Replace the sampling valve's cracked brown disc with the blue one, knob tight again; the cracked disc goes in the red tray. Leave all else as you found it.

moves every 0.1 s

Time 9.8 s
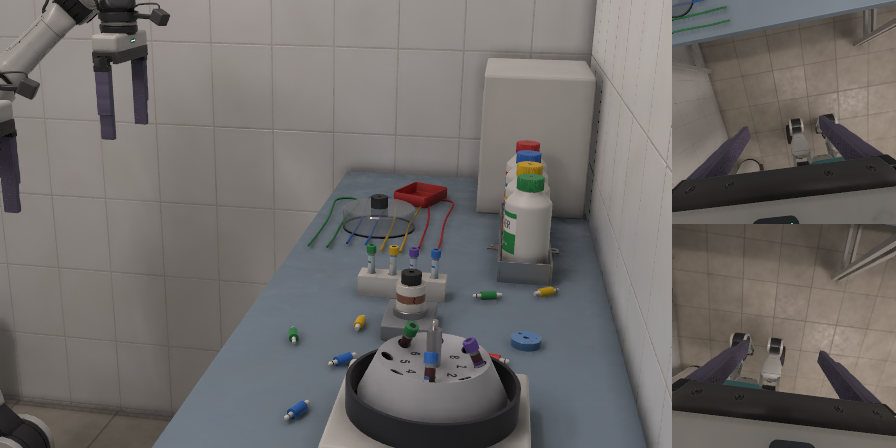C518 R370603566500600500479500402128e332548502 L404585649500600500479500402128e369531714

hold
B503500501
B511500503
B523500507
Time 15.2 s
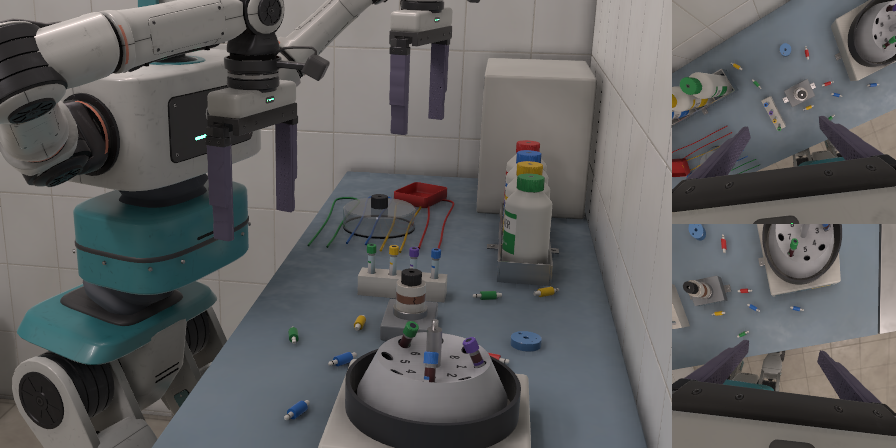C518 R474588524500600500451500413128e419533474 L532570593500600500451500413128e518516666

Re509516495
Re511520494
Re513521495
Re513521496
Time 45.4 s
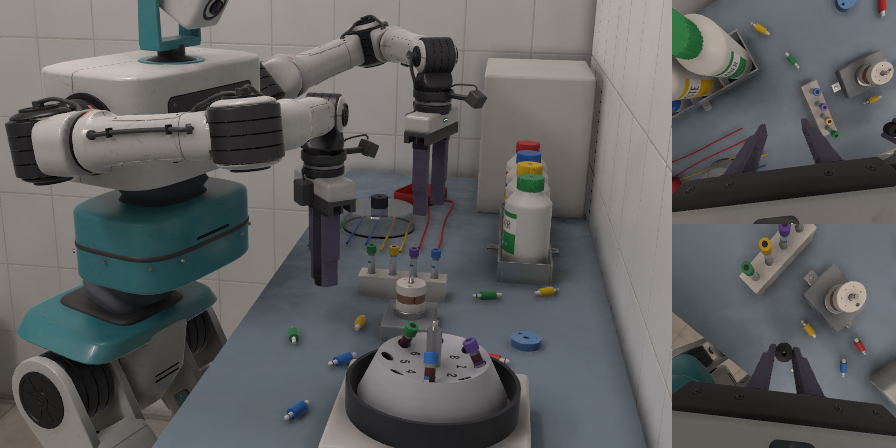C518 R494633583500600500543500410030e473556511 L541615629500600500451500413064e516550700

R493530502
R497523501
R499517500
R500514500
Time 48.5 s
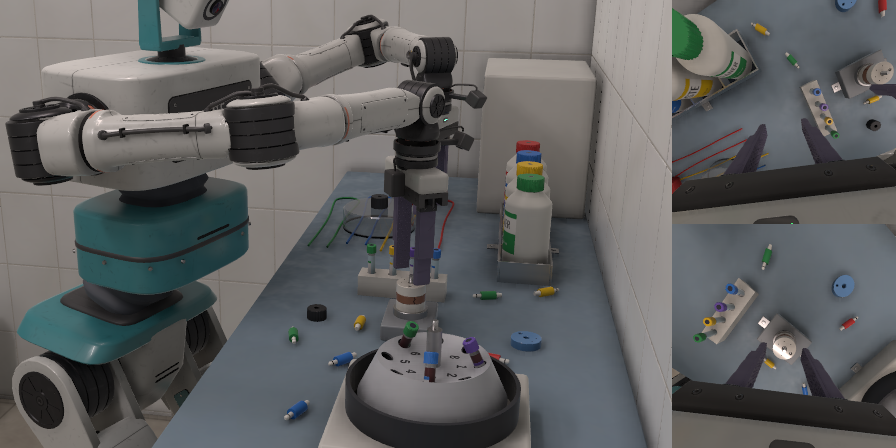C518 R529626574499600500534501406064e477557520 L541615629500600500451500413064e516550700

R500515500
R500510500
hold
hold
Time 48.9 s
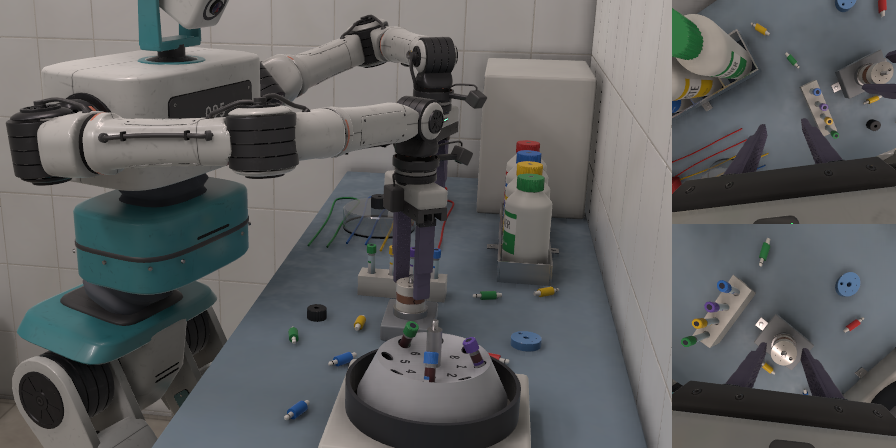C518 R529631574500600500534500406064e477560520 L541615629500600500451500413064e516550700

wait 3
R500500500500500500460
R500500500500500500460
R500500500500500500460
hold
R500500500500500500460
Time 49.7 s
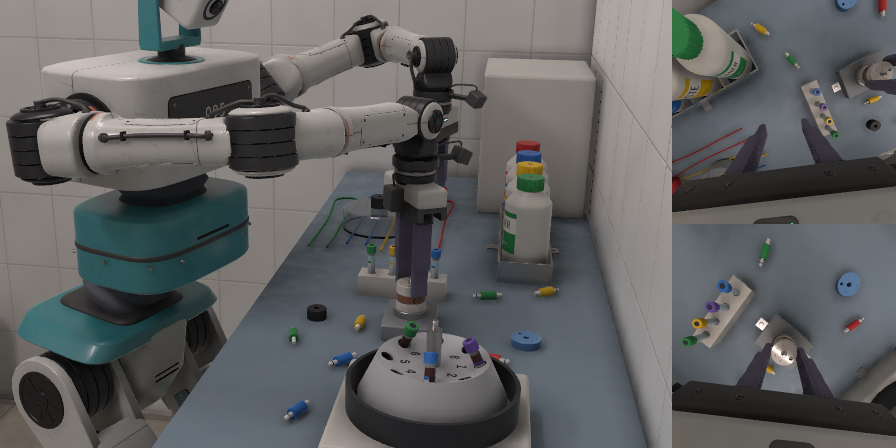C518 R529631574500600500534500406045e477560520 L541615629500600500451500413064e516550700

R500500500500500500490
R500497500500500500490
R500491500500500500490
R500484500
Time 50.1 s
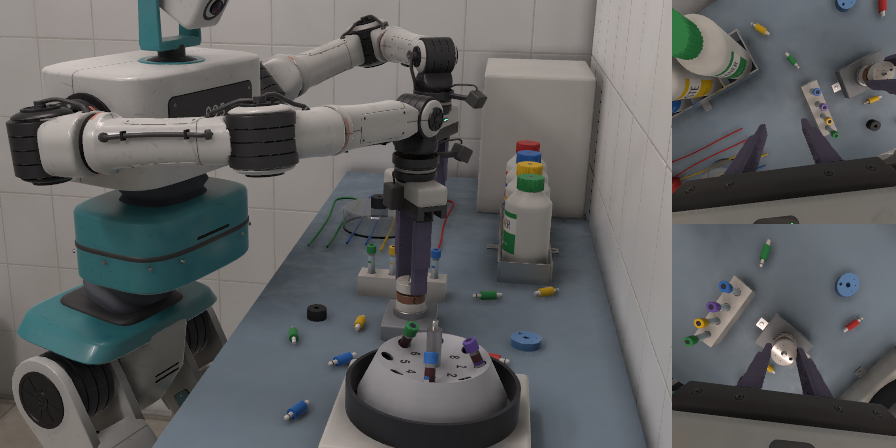C518 R529629574500600500534500406045e477559520 L541615629500600500451500413064e516550700

R500477500
R495473495 L499500496
R486473487 L498501489
R477478477 L496502479
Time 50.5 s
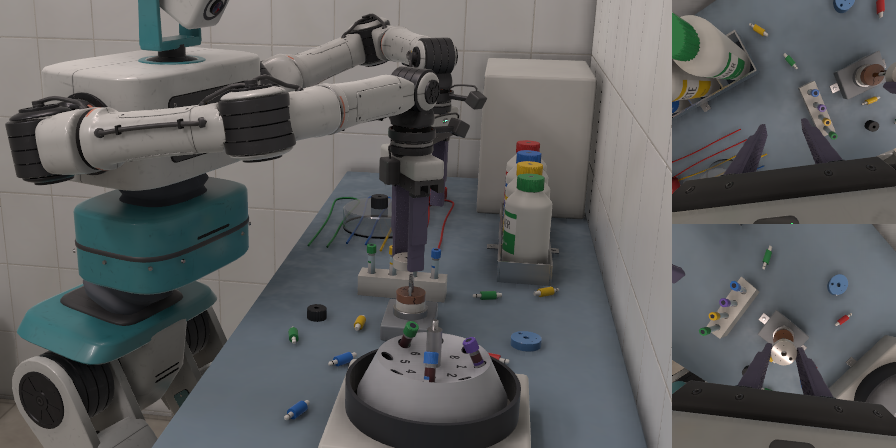C518 R526618571500600500534500406045e475553516 L541615627500600500451500413064e517549699

R470486470e481488462 L494503469
R465494466e477492458 L492504460
R463498465e474497458 L491505454
R463500465e472498461 L490505451
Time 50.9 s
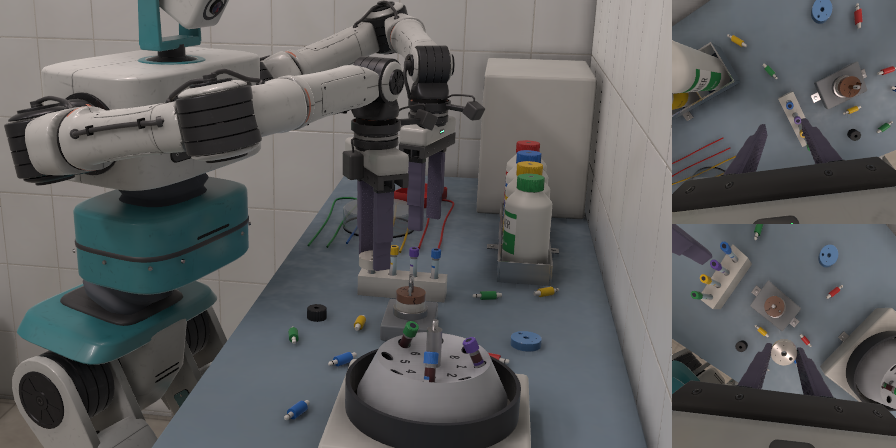C518 R512614558501600500534500406045e465550498 L537617611500600501451501413064e525540684

R463500465e470501463 L490505451
R465500467e470503467 L490505451
R468501470e470503471 L490505451
R473501474e472502476 L490506452
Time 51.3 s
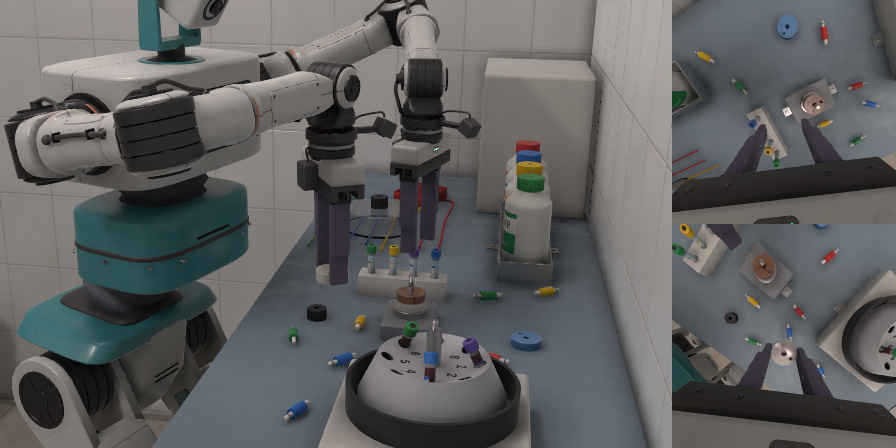C518 R497614543501600500534500406045e451550483 L533619589500600501451501413064e531534662

R478500479e476500482 L491507454
R483499484 L493512465
R489500489 L496519481
R494500494 L499523493
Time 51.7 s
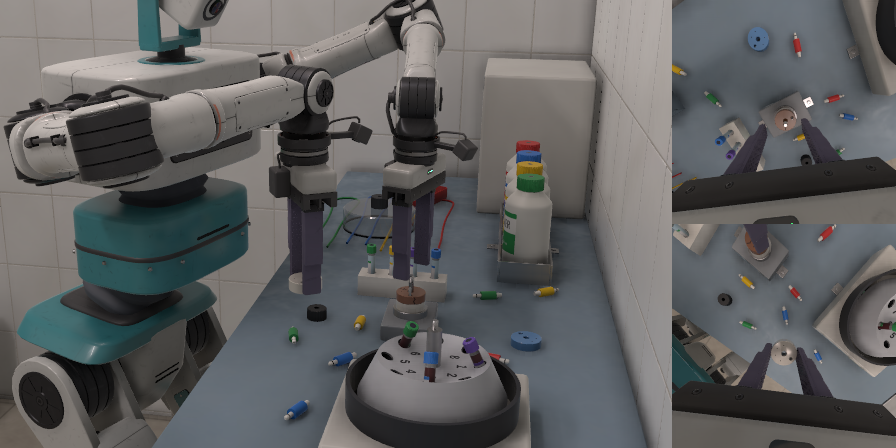C518 R489614536500600501534500406045e442551477 L529624574500600501451501413064e533535646

L500522498
L500518500
L500514501
L500509501
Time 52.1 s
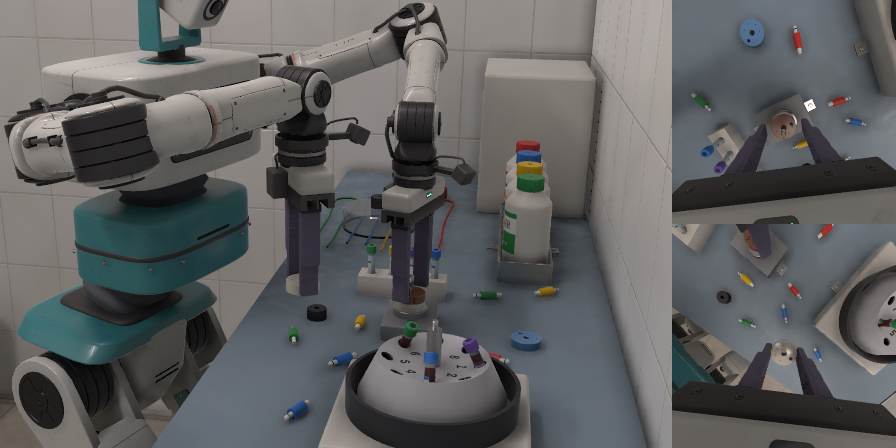C518 R488614535500600500534500406045e441551477 L529633574500600500451500413064e535539644

hold
hold
L500500500
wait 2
L500500500500500500460
L500500500500500500460
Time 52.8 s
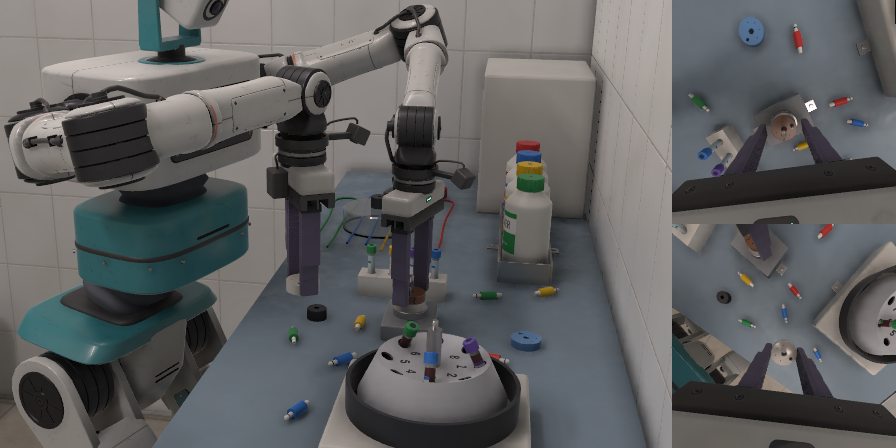C518 R488614535500600500534500406045e441551477 L529634574500600500451500413064e535540644

L500500500500500500460
L500500500500500500460
L500500500500500500490
L500500500500500500490
L500495500500500500490
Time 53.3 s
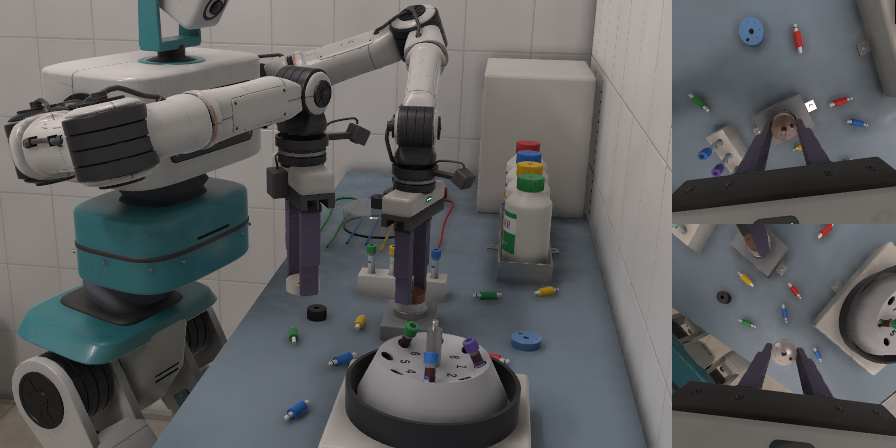C518 R488614535500600500534500406045e441551477 L529634574500600500451500413045e535540644

L500487500
L500478500
L500470500
L501472510500497500500
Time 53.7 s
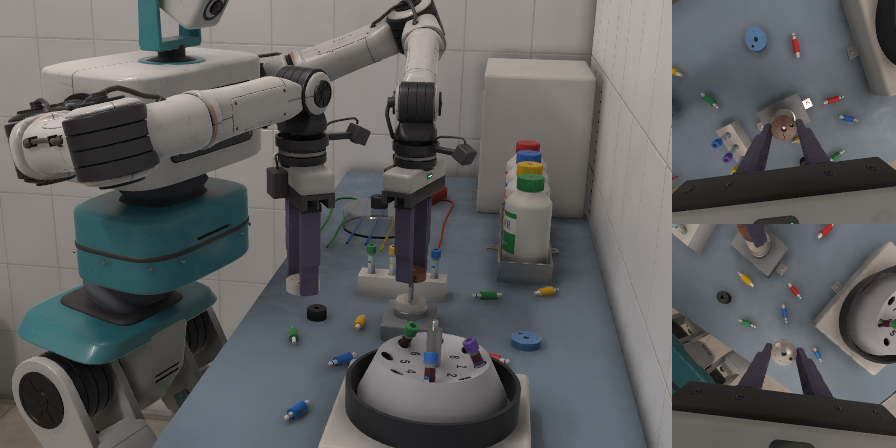C518 R488614535500600500534500406045e441551477 L529623574500600500451500413045e534537646

L503481529500493500500
L505490544500488500500e493495545
L506496552500485501500e490499551
L505499554501483501500
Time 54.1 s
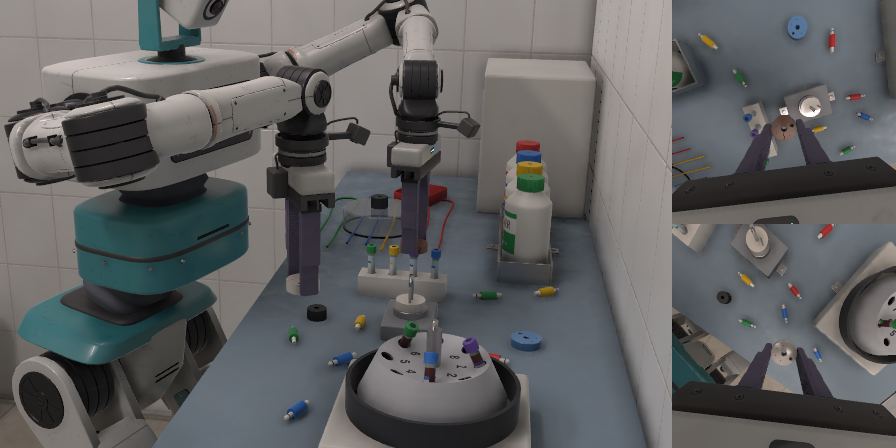C518 R488614535500600500534500406045e441551477 L532619594500600499469499405045e531535665

L505500555501481500500
L505500555501479500500
L506500555501477500500e480529554
L506500555501476500500
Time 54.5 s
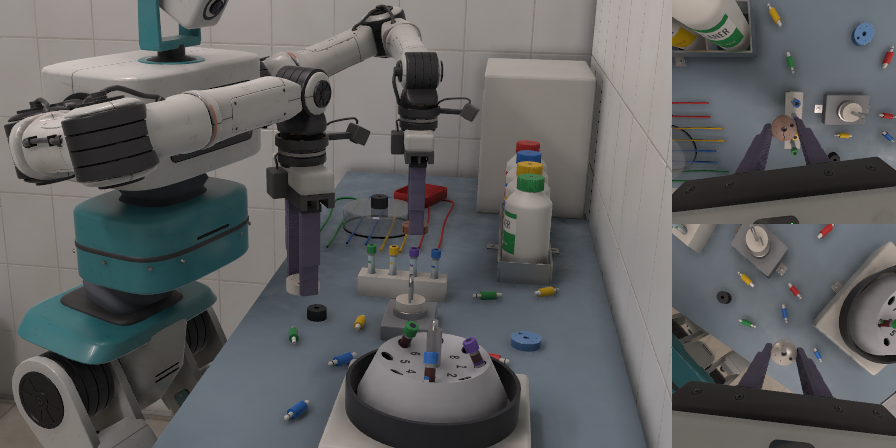C518 R488614535500600500534500406045e441551477 L534619617500600499501499400045e523543689

L506501556501476501500
L506500556501475500500
L506500556502473500500
L506500556502472500500
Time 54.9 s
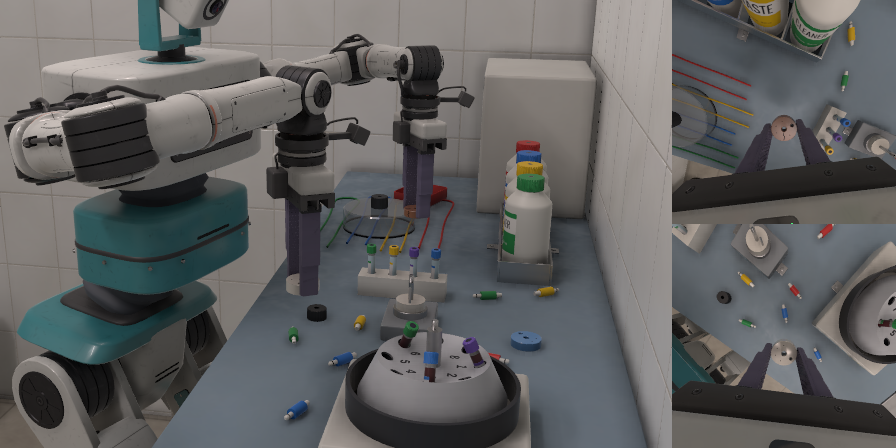C518 R488614535500600500534500406045e441551477 L536619638500600499534499406045e509561709

L507500556501472500500
L507499556501471500500
L506500556502471501500e469526513
L506500556502471501500e468516512
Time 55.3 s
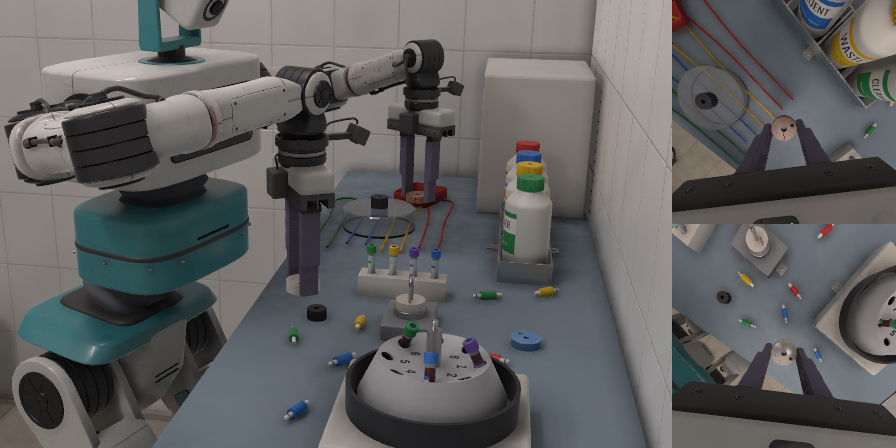C518 R488615535500600500534500406045e441551477 L539620665500600499573500432045e494576717

L506500556501471500500e469506510
L506499556501471500500e470498510
R499500500 L506500557502471500500e474494508
L507499556502472500500e477488507
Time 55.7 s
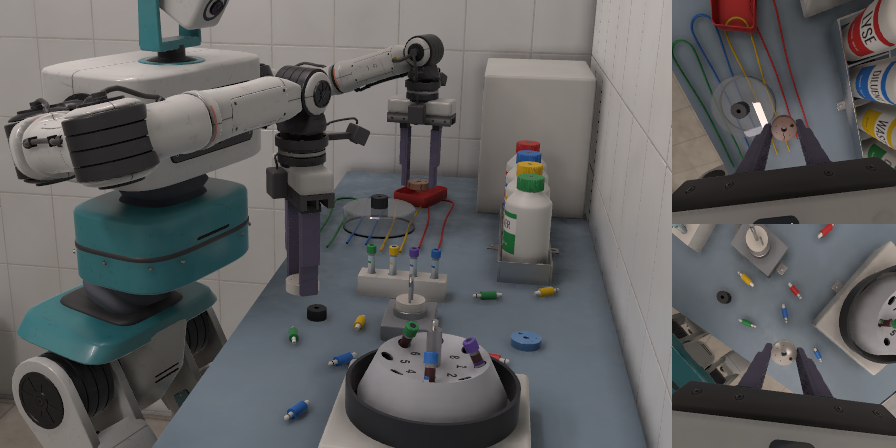C518 R488614535500600500534500406045e441551477 L542620689500600499595500470045e480578722

L506499556501473500500e479483506
L506499556501473500500e482480505
L507500556501474500500e486478504
L507500556501475500500e492480503
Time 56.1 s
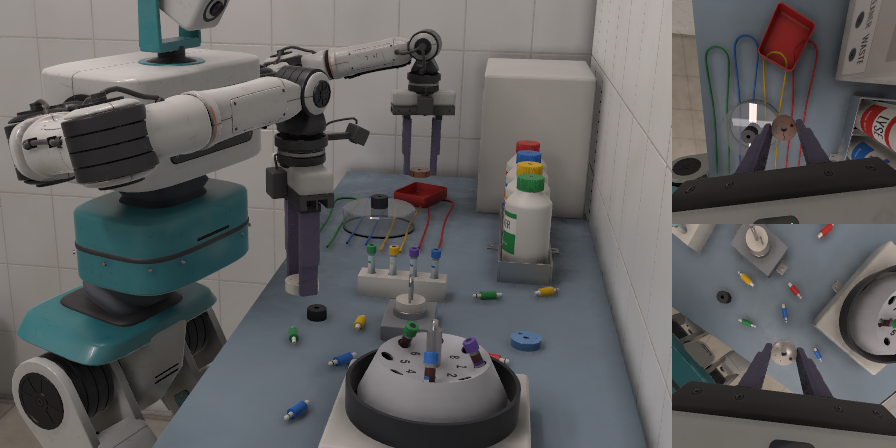C518 R488614535500600500534500406045e441551477 L545620713499600499600501509045e473569724

L507499555501477499500e498487499
L507499555502478499500
L507501555501479500500
L507504553501481500500
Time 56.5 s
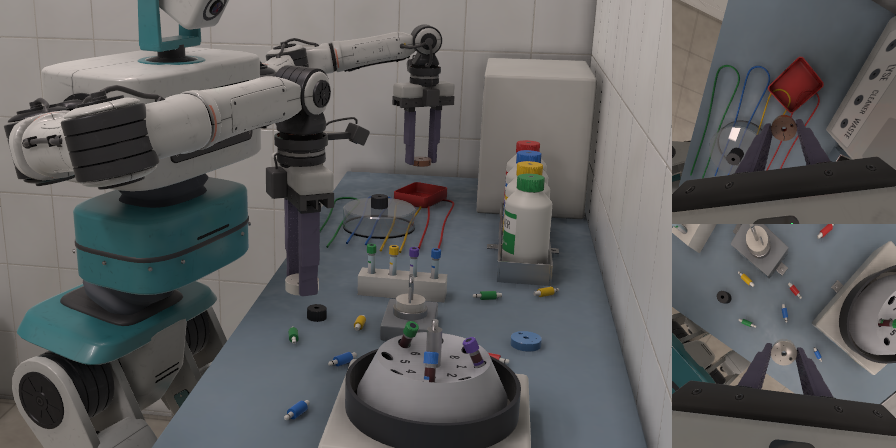C518 R488614535500600500534500406045e441551477 L547620737499600499591501541045e474565724

L506510549501484500500
L505516540502487499500
L504521527502490499500
L503520516501494500500
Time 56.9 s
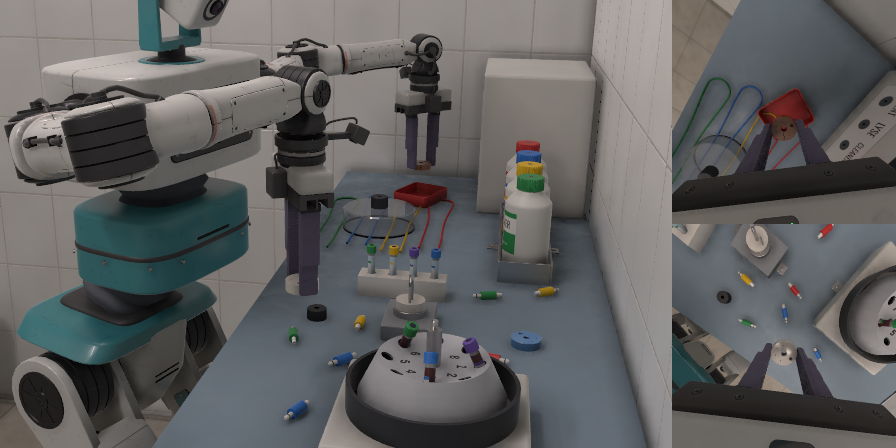C518 R488614535500600500534500406045e441551477 L549627752500600500582500557045e480565723

L502516507500496500500e504505499
L501510502
hold
L500500500
hold
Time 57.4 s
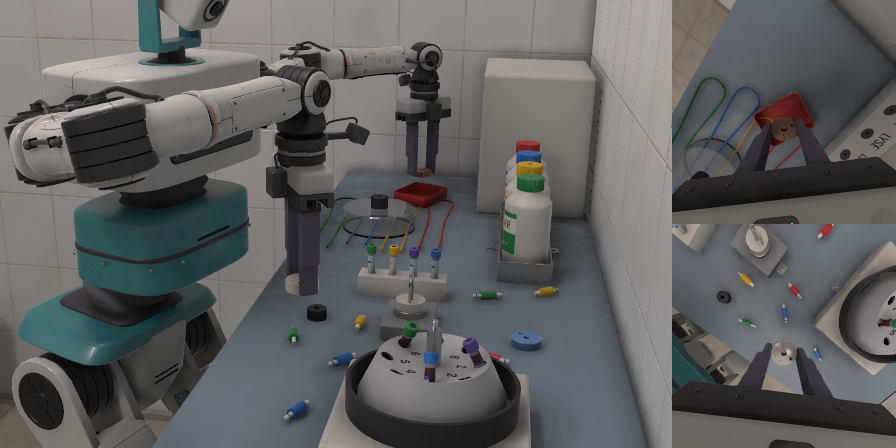C518 R488614535500600500534500406045e441551477 L549631753500600500581500559045e481566722

hold
L501507499
L502515498
L502519498
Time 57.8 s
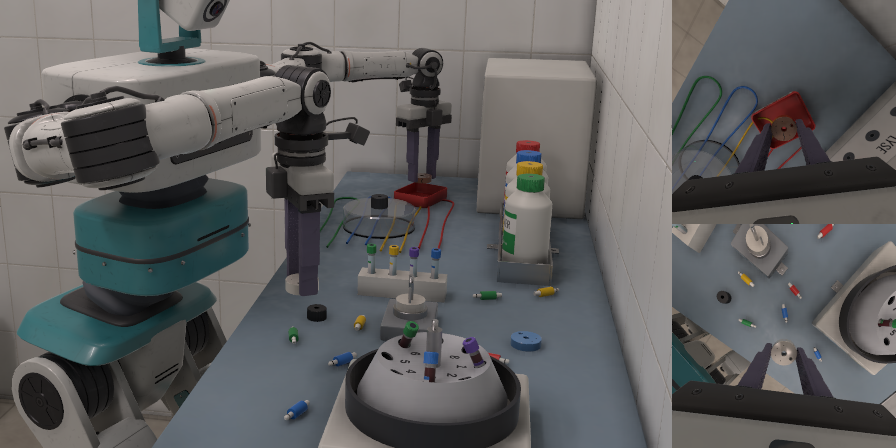C518 R488614535500600500534500406045e441551477 L550635753500600500581500559045e481566722

L501520499
L500519499
L500518500
L500514500
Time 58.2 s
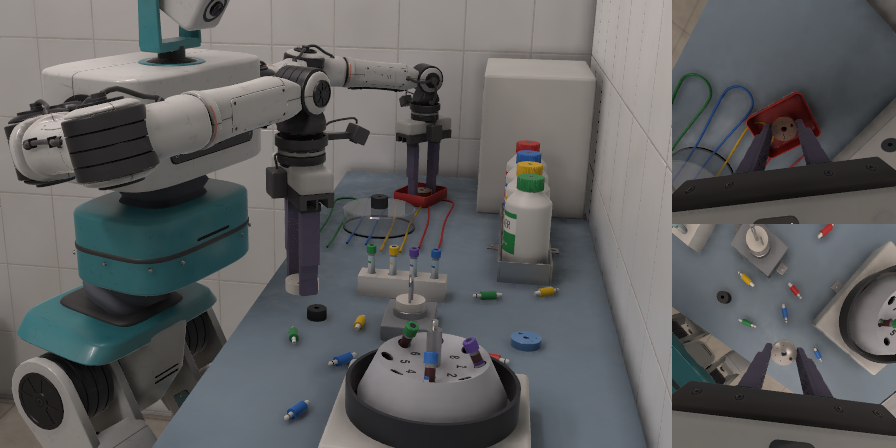C518 R488614535500600500534500406045e441551477 L550644753500600500581500559045e482567722

L500510500
L500505500
hold
hold
L500501500500500500511
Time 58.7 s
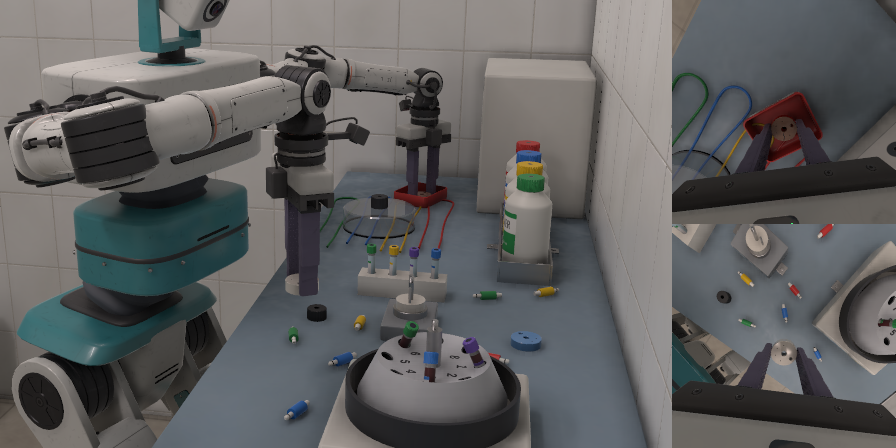C518 R488614535500600500534500406045e441551477 L550645753500600500581500559045e482567722

hold
hold
hold
hold
hold
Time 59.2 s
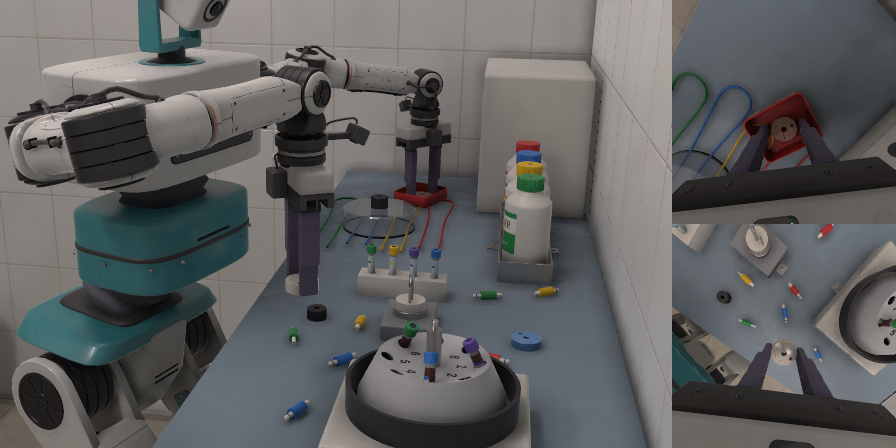C518 R488614535500600500534500406045e441551477 L550646753500600500581500559056e482567722

L500493500
L500481500
L500468498e496498502
L499459496e496500501
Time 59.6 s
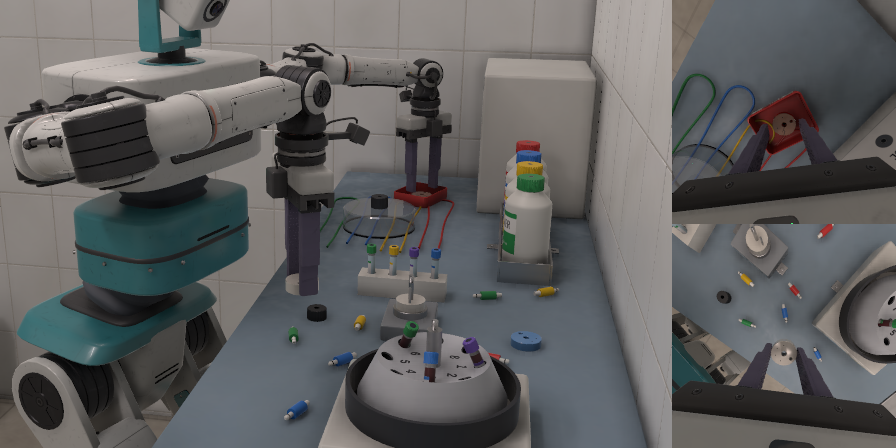C518 R488614535500600500534500406045e441551477 L550638752500600500581500559056e481567722

L499456487500501500500
L499458475500503501500
L498466463500504501500
L498479453500504500500
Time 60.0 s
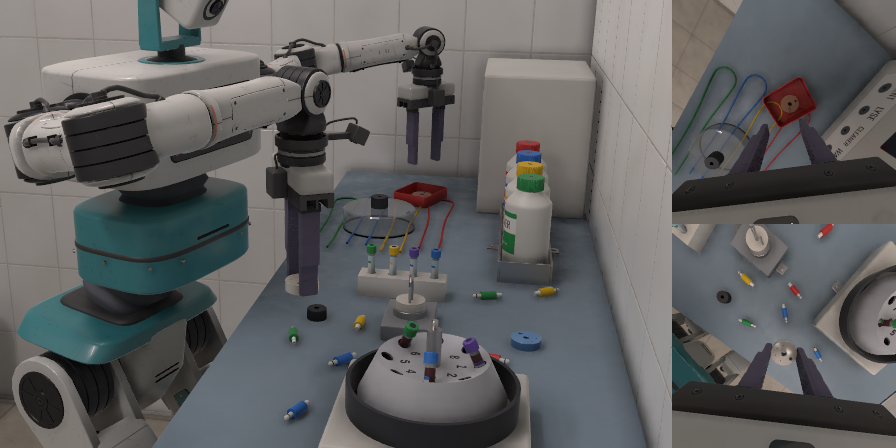C518 R488614535500600500534500406045e441551477 L550620742500600500583500556056e478565723

L497490447500504500500
L497497445500504501500e496502501
L497500444499505501500e500506501
L497501444499506501500
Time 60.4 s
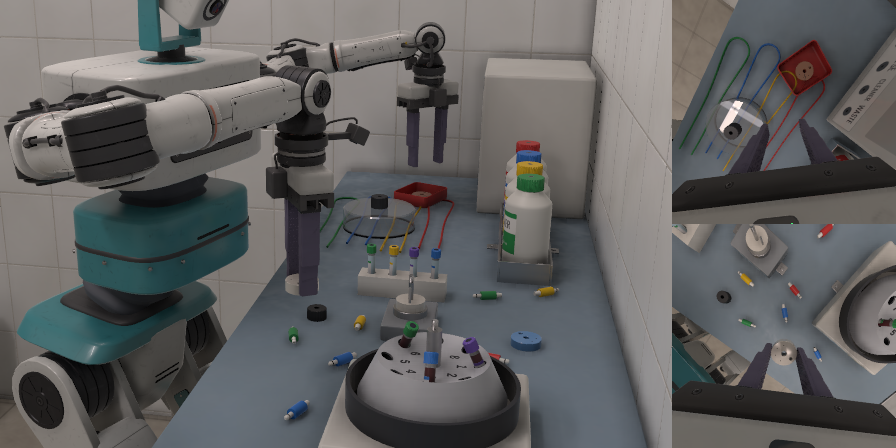C518 R488614535500600500534500406045e441551477 L548617719500600501587499550056e475566724

L497501443499506501500
L497501443498506500500
L498501444498506500500
L497501444499507501500
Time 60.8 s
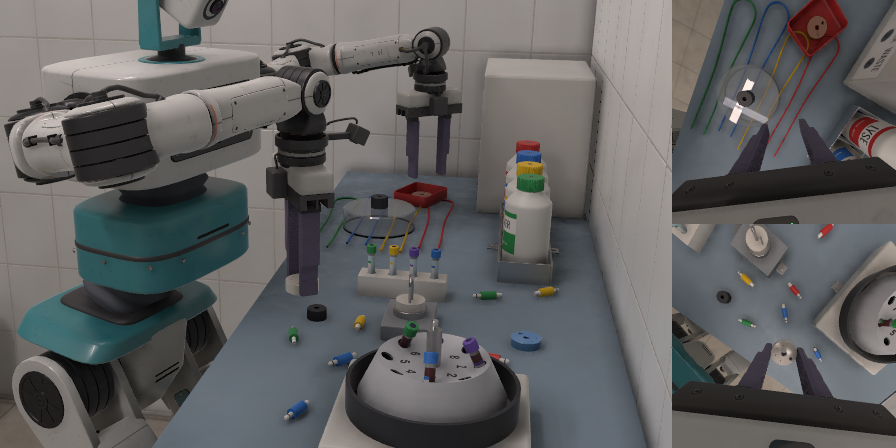C518 R488614535500600500534500406045e441551477 L547617695501600501591499542056e479565723

L497501443499507501500e525503495
L497500444499507500500
L498500445499507500500
L498500445499507500500
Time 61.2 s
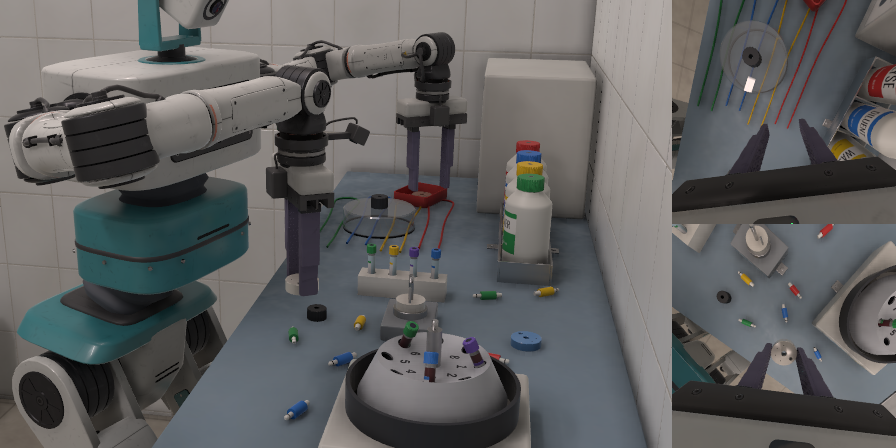C518 R488614535500600500534500406045e441551477 L546617673500600501594499533056e491566719

L497500445499507500500
L497500445499507500500
L498500445499507500500
L498500445499507500500
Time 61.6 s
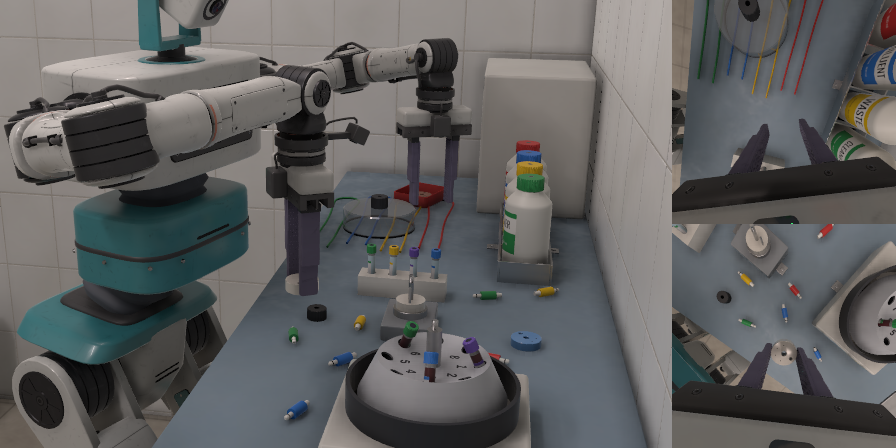C518 R488614535500600500534500406045e441551477 L544617646500600500598499522056e508565710

L498500445500506500500
L499500445500506500500e538499461
L501501445499507500500e535497459
L503501446499507500500
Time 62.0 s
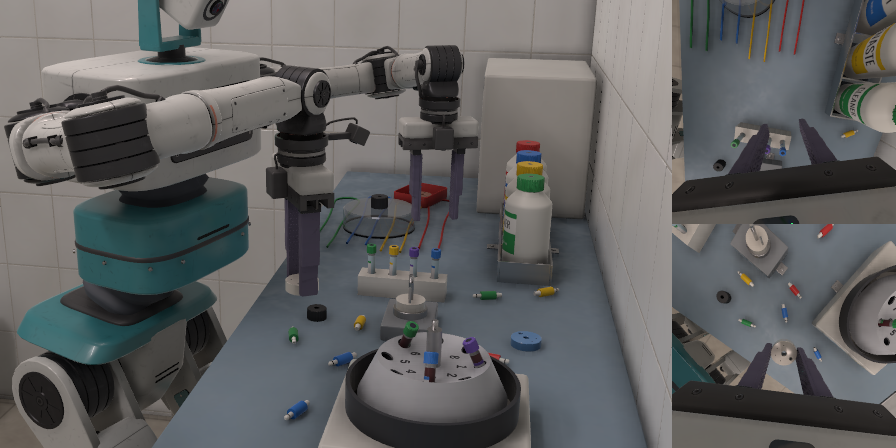C518 R488614535500600500534500406045e441551477 L543617622500600501599500512056e525565693

L506501446499506500500
L508501446499506500500
L511501446499506500500
L516502447499505500500
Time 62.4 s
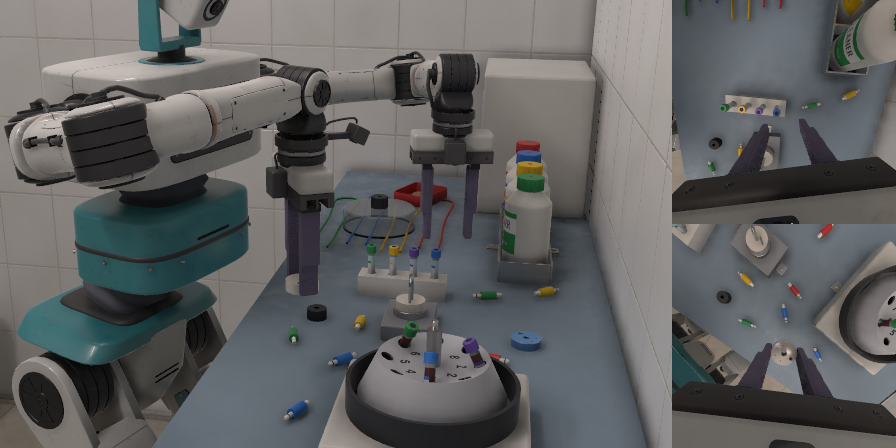C518 R488614535500600500534500406045e441551477 L547618598500600501600500503056e536565671

L521503450499505499500
L525503453500505499500
L530504455500504499500
L535506457499504499500
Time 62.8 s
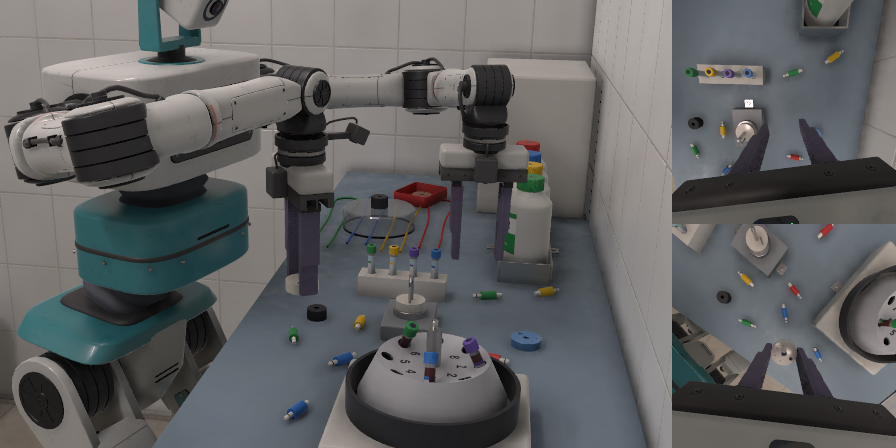C518 R488614535500600500534500406045e441551477 L557619577499600501600501496056e540565648

L536510462499504499500
L534516467499503499500
L527521473
L519523482
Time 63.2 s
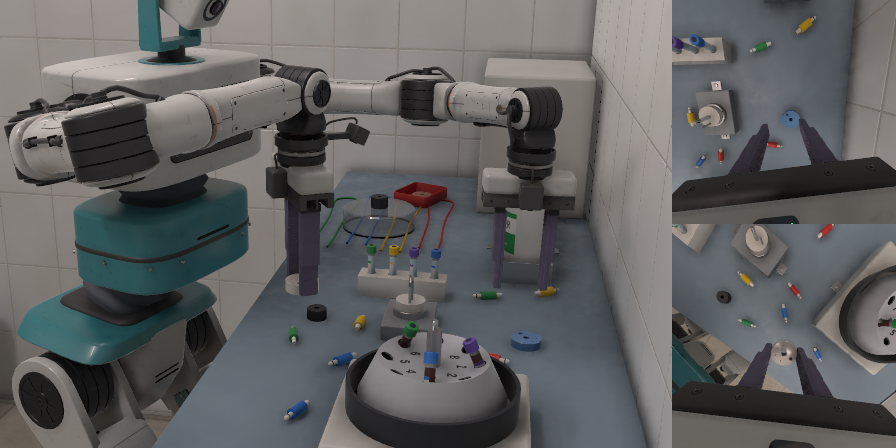C518 R488614535500600500534500406045e441551477 L570626561499600501600501492056e538566628

L512522491
L507517497
L503511499
hold
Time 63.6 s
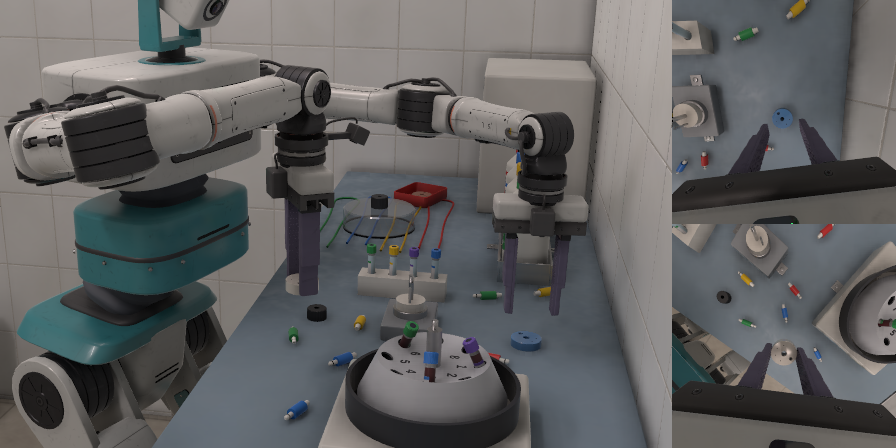C518 R488614535500600500534500406045e441551477 L573633559500600500600500492056e536569624

hold
hold
hold
hold
L499505501500500500508
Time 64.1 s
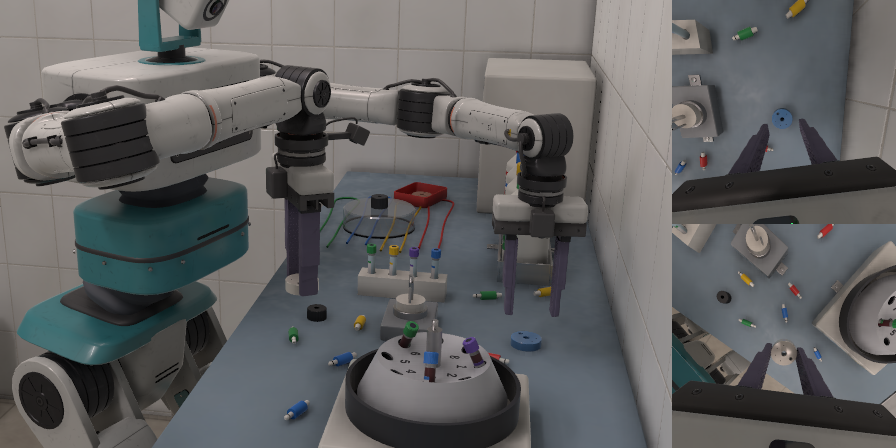C518 R488614535500600500534500406045e441551477 L573633559500600500600500492056e537569624

L498512502
L499517502
L499519501
L499519501
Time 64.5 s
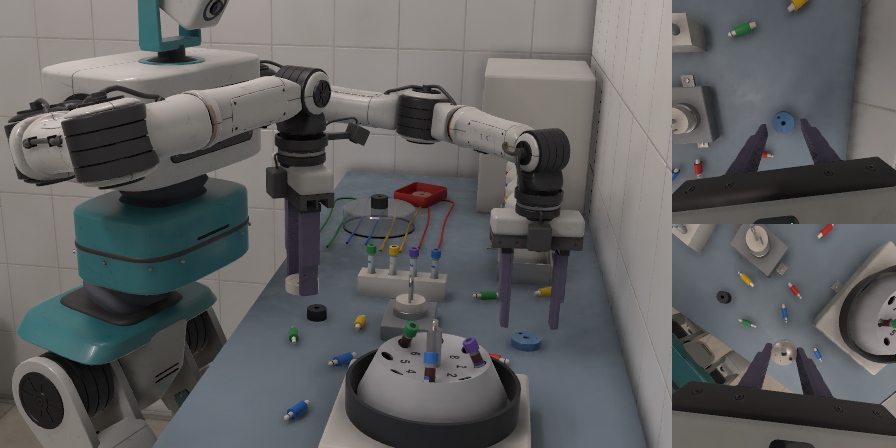C518 R488614535500600500534500406045e441551477 L573640559500600500600500492064e537573625

L500517501
L500513501
L500508499
L500504499
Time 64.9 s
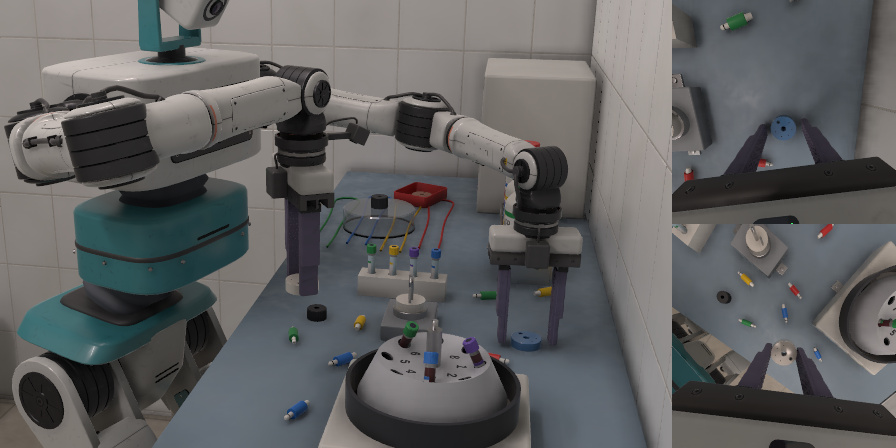C518 R488614535500600500534500406045e441551477 L573646559500600500600500492064e536575625

hold
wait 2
L500500500500500500460
L500500500500500500460
L500500500500500500460
